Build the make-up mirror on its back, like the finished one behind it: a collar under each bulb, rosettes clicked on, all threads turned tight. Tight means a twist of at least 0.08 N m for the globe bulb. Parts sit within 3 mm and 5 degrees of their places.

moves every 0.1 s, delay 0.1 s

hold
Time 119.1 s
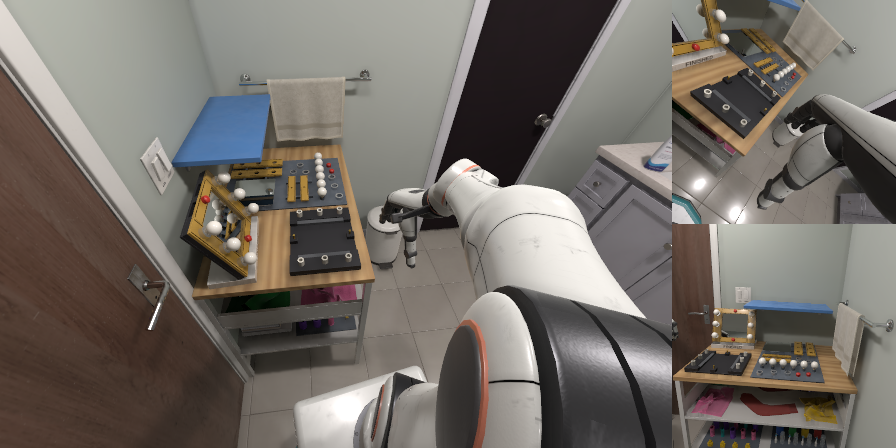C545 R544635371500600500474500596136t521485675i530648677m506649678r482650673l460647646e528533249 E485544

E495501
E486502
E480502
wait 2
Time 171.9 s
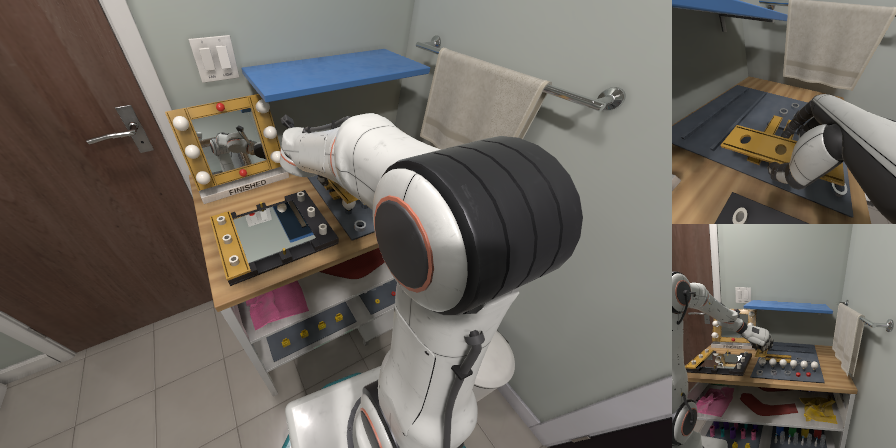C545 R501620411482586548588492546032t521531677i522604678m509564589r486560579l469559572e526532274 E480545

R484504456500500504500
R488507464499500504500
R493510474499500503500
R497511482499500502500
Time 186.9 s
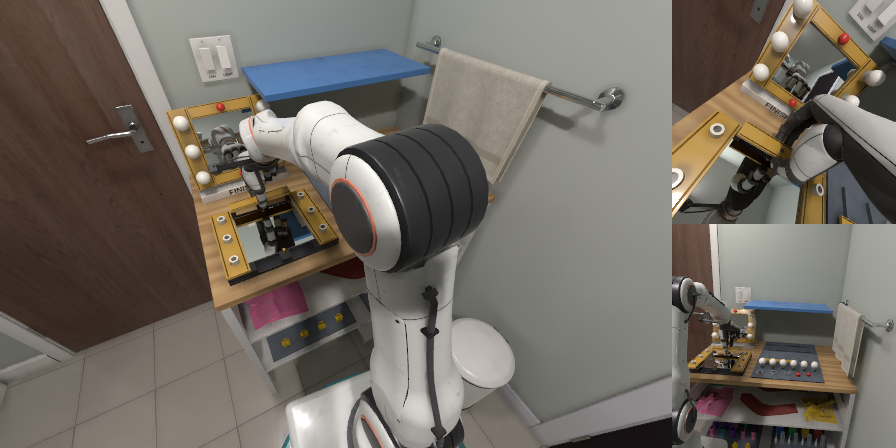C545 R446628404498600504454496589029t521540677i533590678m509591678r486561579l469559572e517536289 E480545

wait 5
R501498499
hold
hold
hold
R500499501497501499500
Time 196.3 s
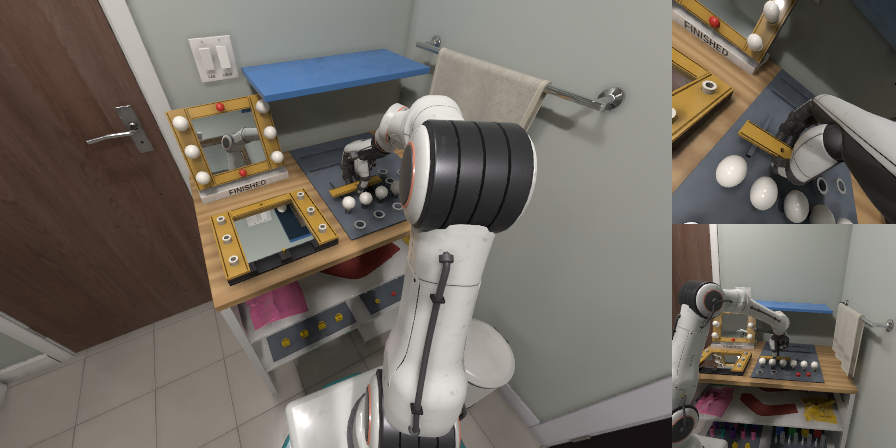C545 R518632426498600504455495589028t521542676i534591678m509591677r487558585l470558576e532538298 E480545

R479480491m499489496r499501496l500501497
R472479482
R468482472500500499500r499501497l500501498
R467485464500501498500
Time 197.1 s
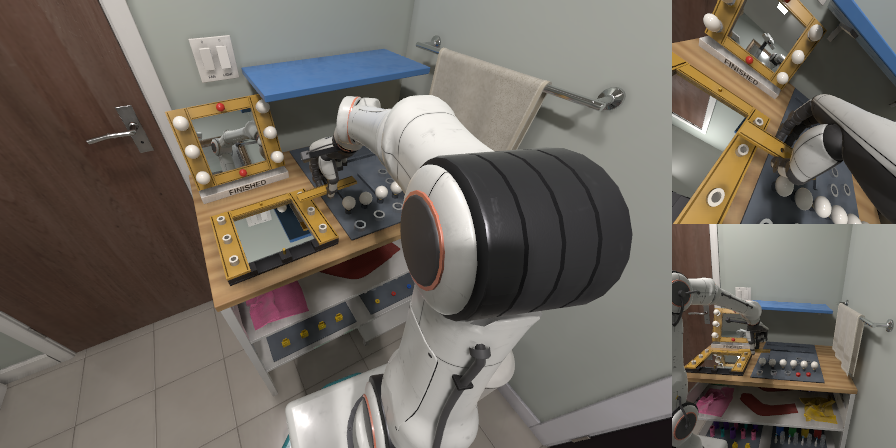C545 R493621401502600505456496590028t521542676i534591678m509591677r486560580l469560572e529532271 E480545

R474498451
R475500452498499501500
R476501452
R476503452498499501500
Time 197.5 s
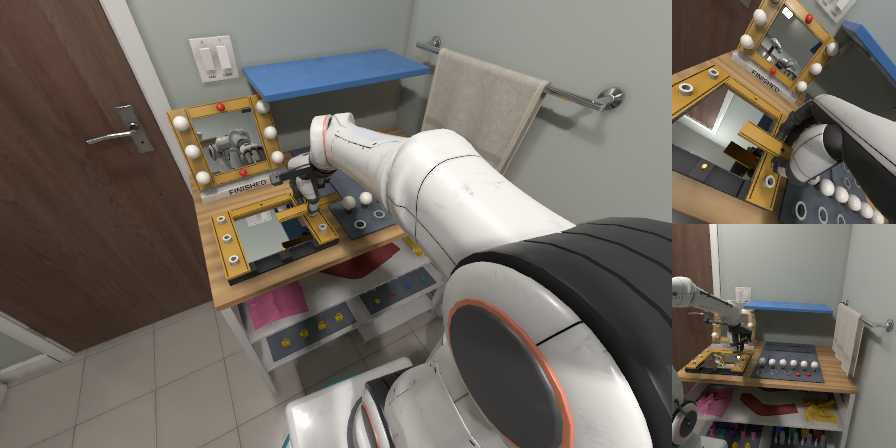C545 R483620382501600505456496590028t521542676i534591678m509591677r486560580l469560572e532532259 E480545

R478504454499499502500
R481506460
R484508468499498501500
R487511477498498501500
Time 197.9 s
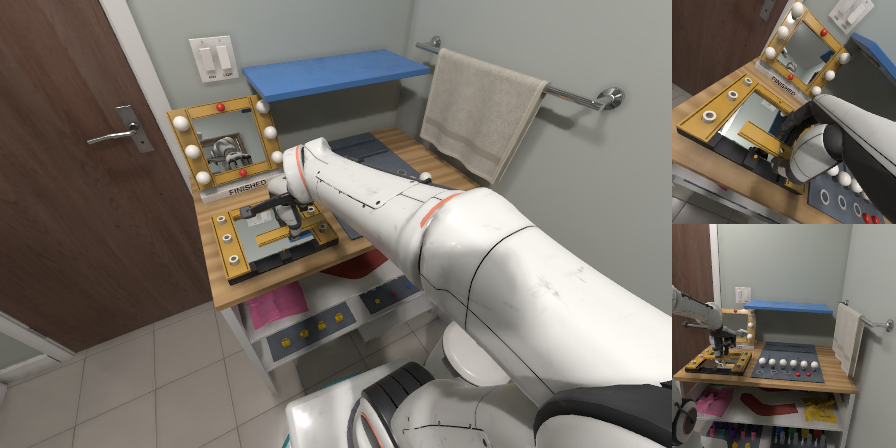C545 R473622364500600506455495589028t521542676i534591678m509591677r486560580l469560572e540535246 E480545

R491512484
R494510491499500501500
R496507496
R498504498
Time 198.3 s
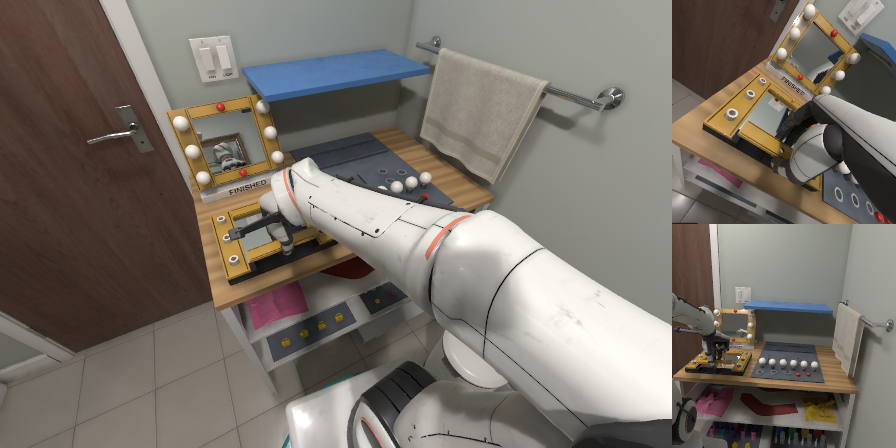C545 R469627358499600505454495589028t521542676i534591678m509591677r486560580l469560572e544536244 E480545

R500502499
hold
hold
hold
hold
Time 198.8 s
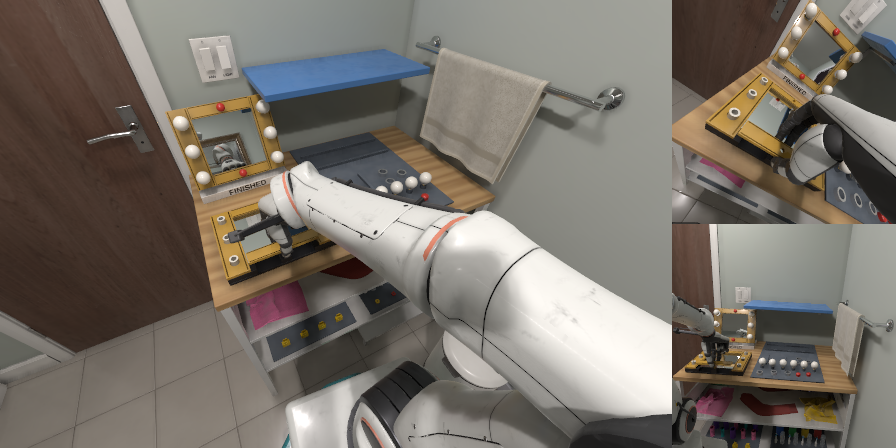C545 R469628357498600504454495589028t521542676i534591678m509591677r486560580l469560572e544536244 E480545

hold
R500500500
R500500501
R500501502497500499500
R499502503493499498500
R499503504491499498500
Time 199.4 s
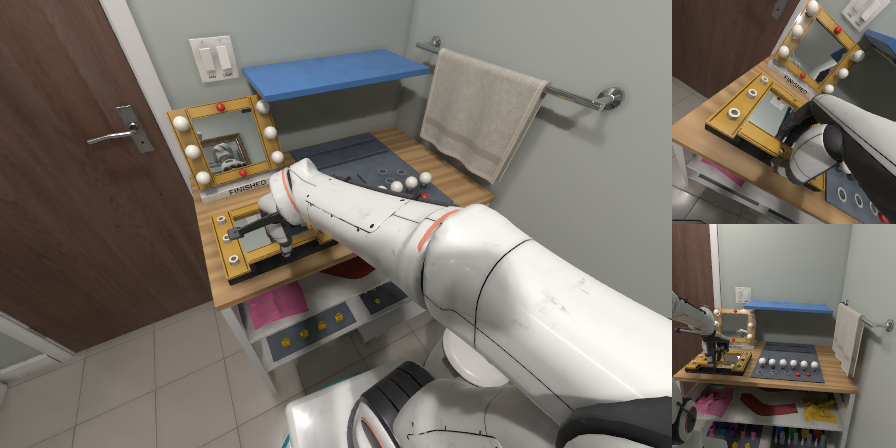C545 R469629358500600499454500589028t521542676i534591678m509591677r486560580l469560572e541535248 E480545

R499503504491499498500
R499503502493500498500
R500503501495500498500
R500502501
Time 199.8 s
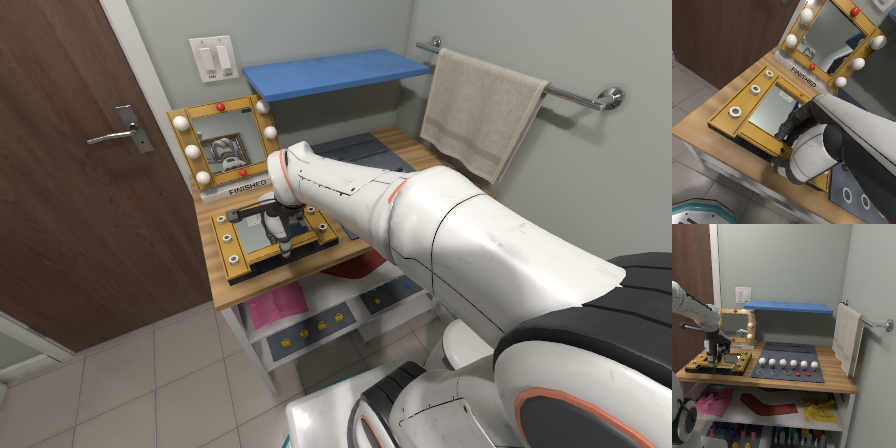C545 R469630358503599488453512588028t521542676i534591678m509591677r486560580l469560572e537533254 E480545

R501502500
R501502499
R501502499
R501502498504500502500
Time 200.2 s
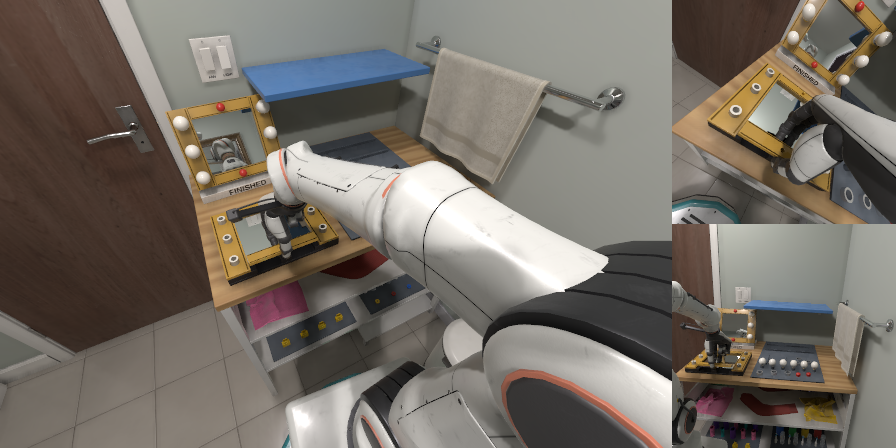C545 R469631358503599488453512588028t521542676i534591678m509591677r486560580l469560572e537533254 E480545

R502502497508500504500
R502501496509500505500
R502502497509500505500
R502502499
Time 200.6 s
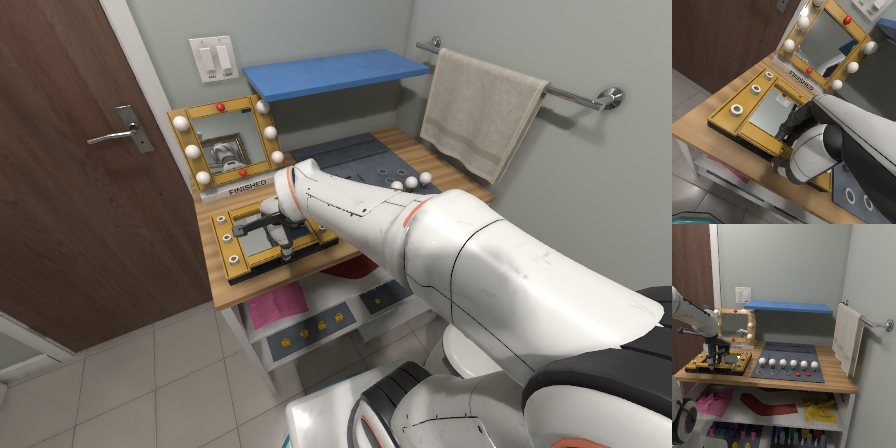C545 R469632358498600499453500588028t521542676i534591678m509591677r486560580l469560572e540534249 E480545

R501501500
hold
hold
hold
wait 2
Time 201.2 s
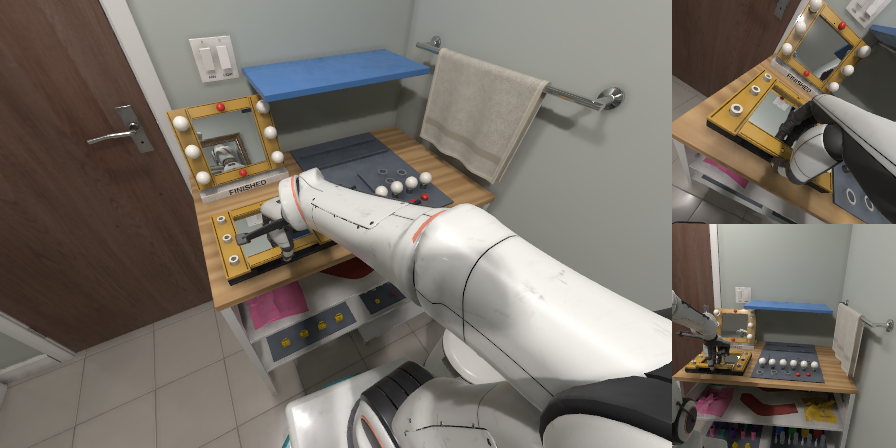C545 R469633358496600502453497588028t521542676i534591678m509591677r486560580l469560572e541535247 E480545

R501500500
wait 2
R500500501
hold
Rt501517496i498491498m500492498r500501500
Rt500506499i499497499m500497499
Rt500499500i500501500m500501500r500499500
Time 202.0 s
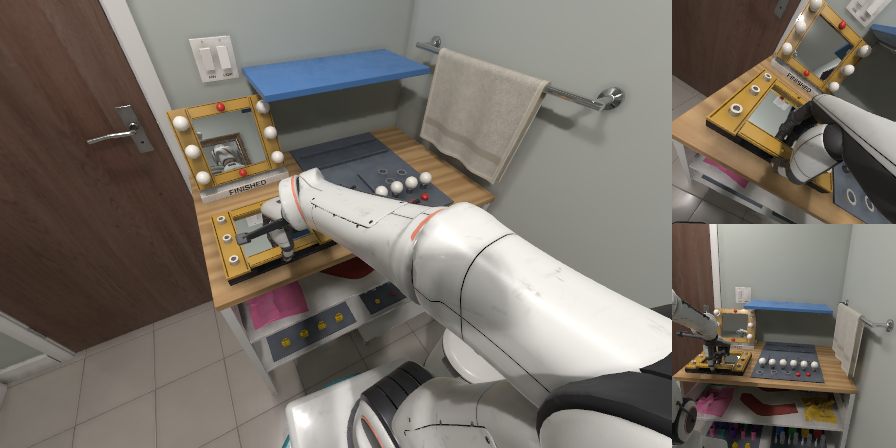C545 R469633358496600502453497588029t521542676i534591678m509591678r486560580l469560572e541535247 E480545

Rt500499500r500499500
Rt500499500i500502500m500502500
hold
R501499500t500499500i500502500m500502500
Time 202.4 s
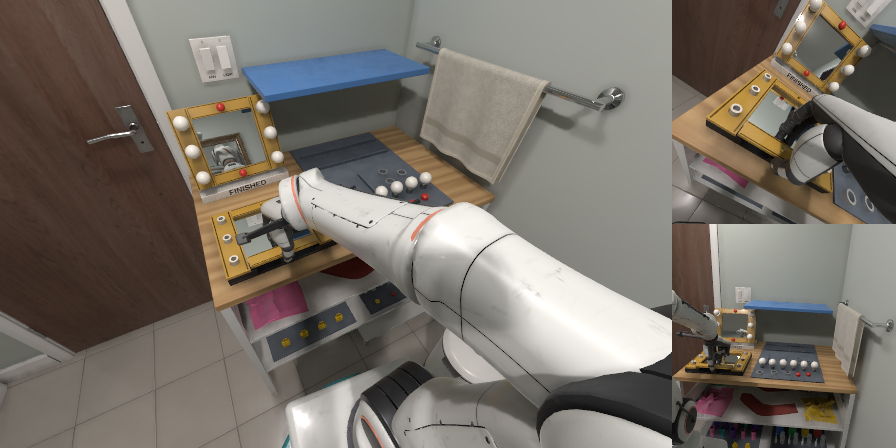C545 R469633358496600502453497588034t521539677i534594678m509594678r486559580l469560572e541535247 E480545

R501494500t501498499i500502500m500502499
R502488500500501500500i500502500m500502500r500499503l501498503
R506485502499503500500t500498500i500502500m500502500r500499505l500498504
R511485506498506500500l501497508
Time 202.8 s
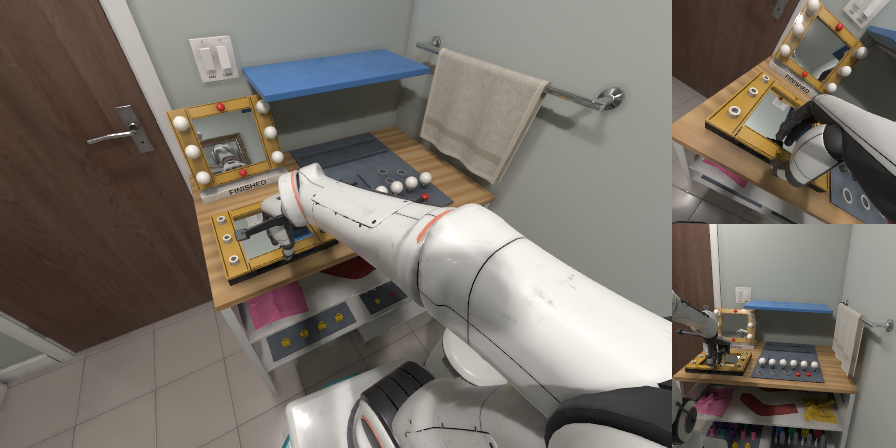C545 R470629358496600501455497589038t521537676i534596678m509596678r486558583l469558575e542535245 E480545

R520487513498510499500t500499501r500499508l500499505
R528487519498513498500l500500504
R537488522499516498500r499499506l500500502
R544490524500518498500l500500502
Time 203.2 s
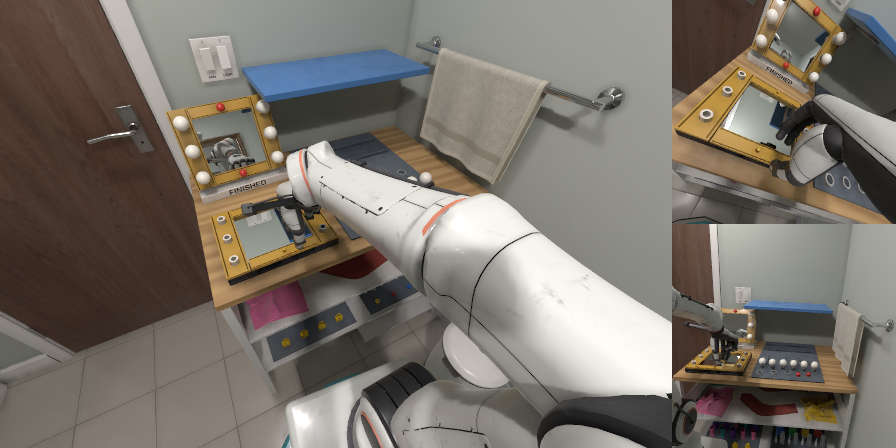C545 R479624364497600499469500595040t521536677i534597678m509597678r486557590l469557581e540535245 E480545

R548495522501518498500r500500503l501500502
R550499521501519498500l501500502
R551503519501519498500l501499501
R549506518501518497500l500499501
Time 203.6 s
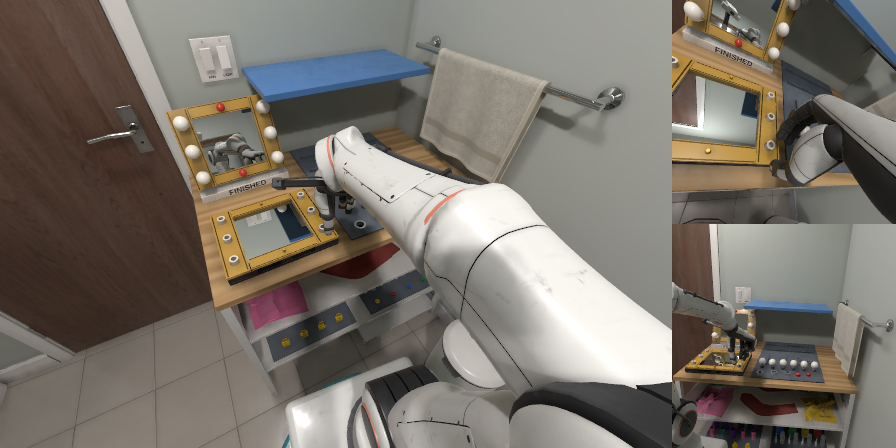C545 R500622374497600500497500600040t521536677i534597678m509597678r486557594l470557583e536535244 E480545

R541508516500515497500
R532509515500513497500
R522511513500510498500
R514512512500507499500
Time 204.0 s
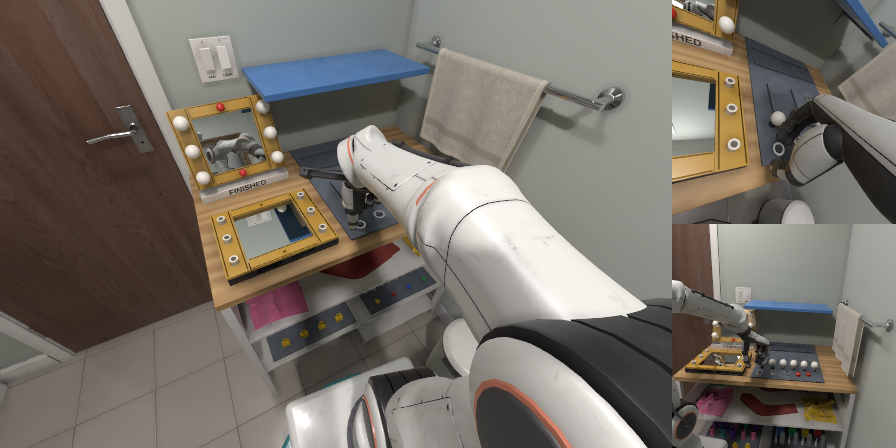C545 R516626381499600500519501598040t521536677i534597678m509597678r486557594l469556584e533534249 E480545

R508510509500505499500
R504507505500503499500
R501504502
R500502501
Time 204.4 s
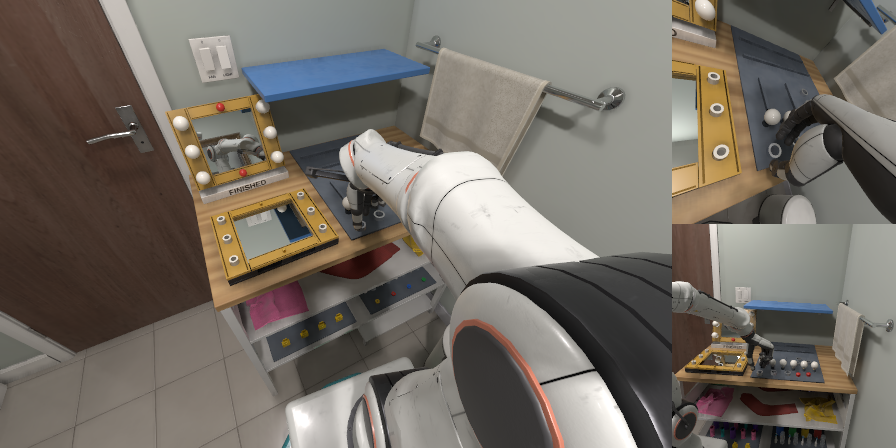C545 R520630384499600499525501597040t521536677i534597678m509597678r486557594l469556584e531533254 E480545

R500501500
hold
hold
hold
R501508503
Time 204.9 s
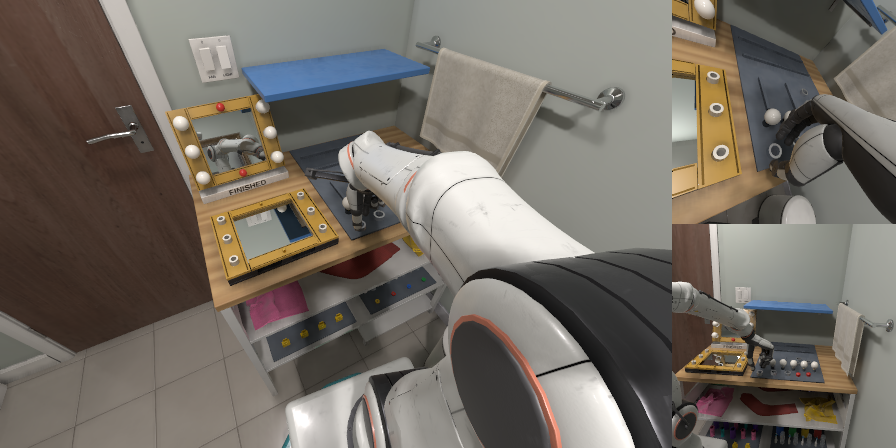C545 R520630384500600499525501597040t521536677i534597678m509597678r486557594l469556584e531533255 E480545

R502515506
R502516505500501500500
R501511502
R500509500
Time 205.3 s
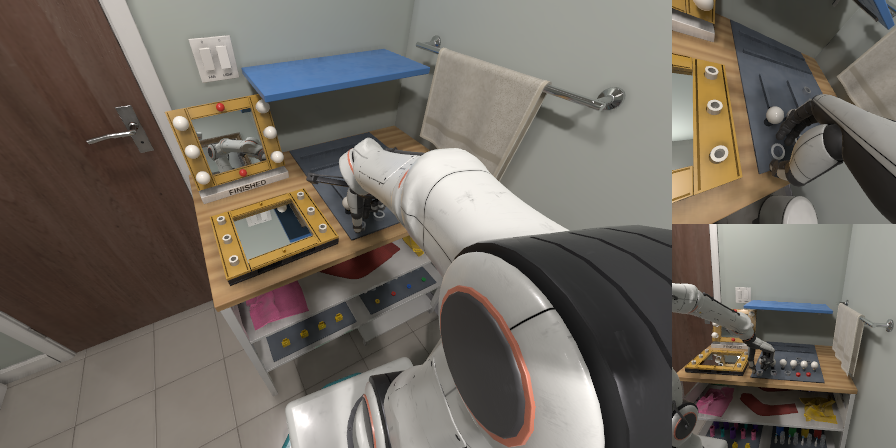C545 R520636386500600499526501597040t521536677i534597678m509597678r486557594l469556584e531532259 E480545

R500507500
R501504500
R501502499
hold
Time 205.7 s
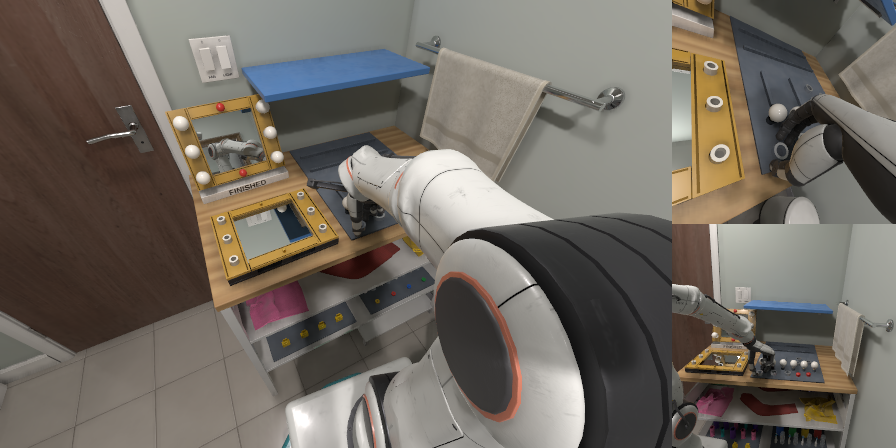C545 R520638386500600499526501597039t521536677i534596678m509597678r486557594l469556584e530532260 E480545

Rt500503500i500498500m500498500
Rt500505500i500496500m500496500
Rm500496500
Rt500506500i500495500m500496500
Rt500506499i500495500m500496500
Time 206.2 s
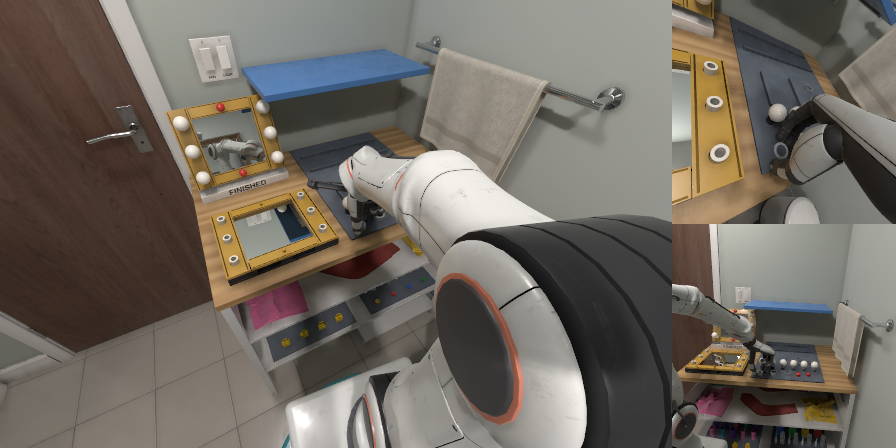C545 R520638386500600499526501597034t522538677i534594678m509593678r486557594l469556584e530532260 E480545

Rt500506499i500495500m500496500
Ri500499500m500499500
Rt500507499i499498499m499497499r500500497l501500498
R500501499t500509498i499497499m499496498r500500496l501501496
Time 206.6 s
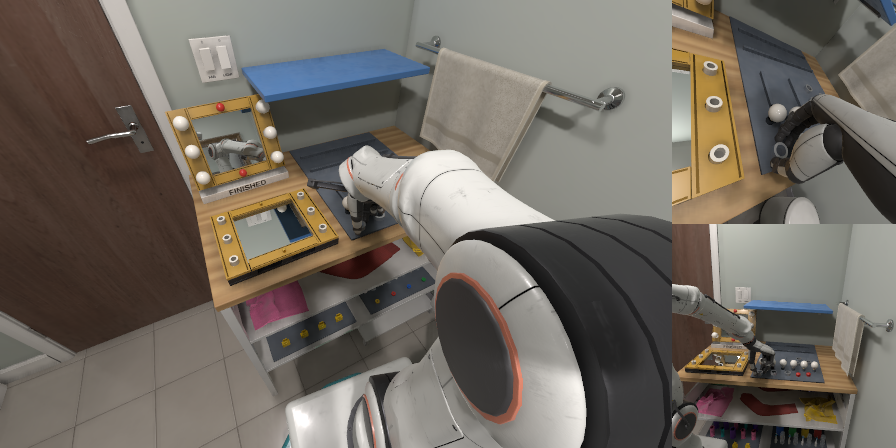C545 R520638387500600500526500597028t522541677i534591678m509591678r486557594l469556584e530532260 E480545

R500497499r500500496
R501493498t500509498i500496499m500495498r500500496l501501496
R502489496501499500500r500500496l501501497
R502486493501498499500r500500496l501501497
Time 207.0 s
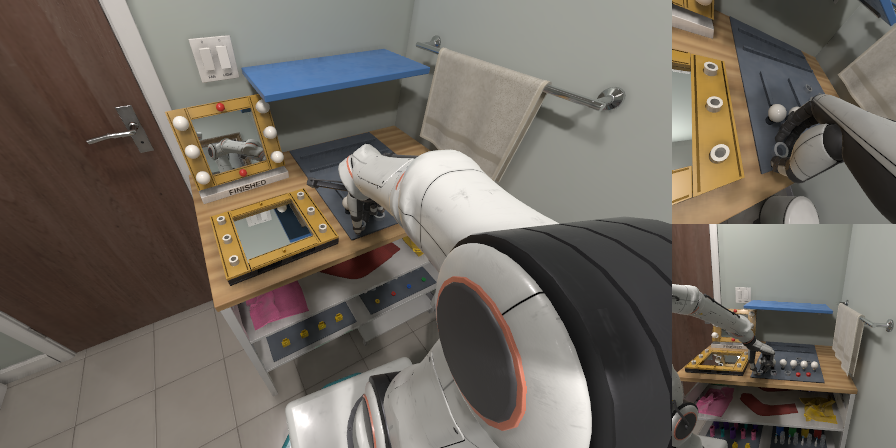C545 R520636386500600499526501597026t522543677i534590678m509591678r486557588l470557579e531532258 E480545

R500482490501498499500r500501496l500501497
R494479488501497499500
R485480491500494499500r499501496l500501497
R475484496499492500500
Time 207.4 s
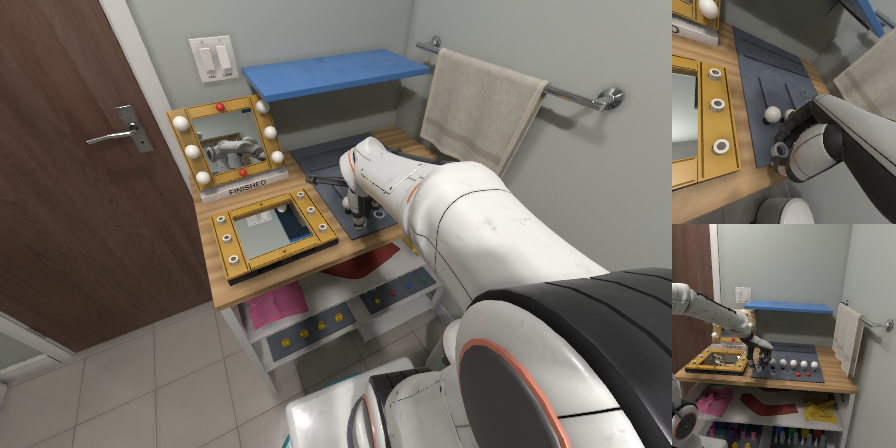C545 R519629382501600501522498597026t522543677i534590678m509591678r487558584l470558576e532533251 E480545

R464487500499491501500r499501497l500501497
R454488503499489501500
R448490505499488501500r500502498l500500499
R445492506499488502500
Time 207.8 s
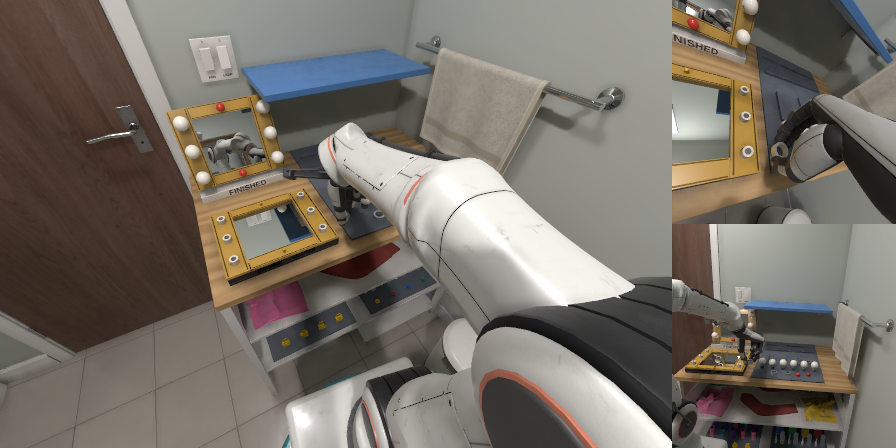C545 R502623382501600501507499600026t522543677i534590678m509591678r486559580l469560572e534533254 E480545

R444494506498488502500
R444495506499487502500
R445496506499487502500
R445496505499488502500
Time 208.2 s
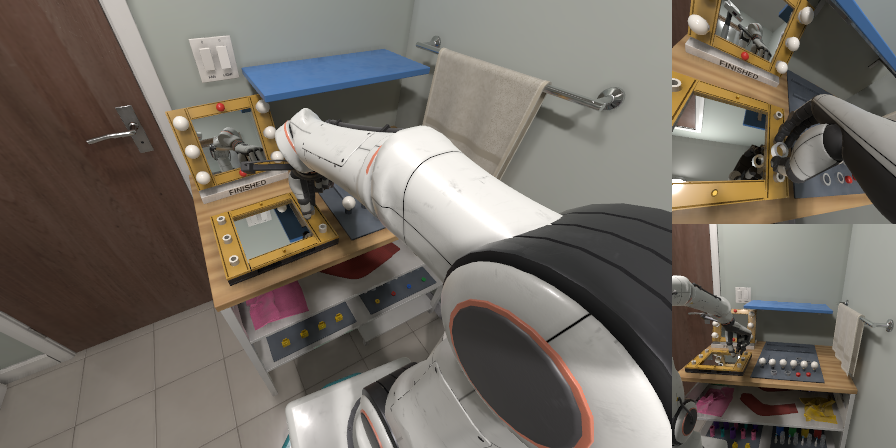C545 R480620384501600499490501600026t522543677i534590678m509591678r486560580l469559572e532532261 E480545

R444497505500489502500
R445498504500489502500
R444498504500488503500
R445499503501488503500
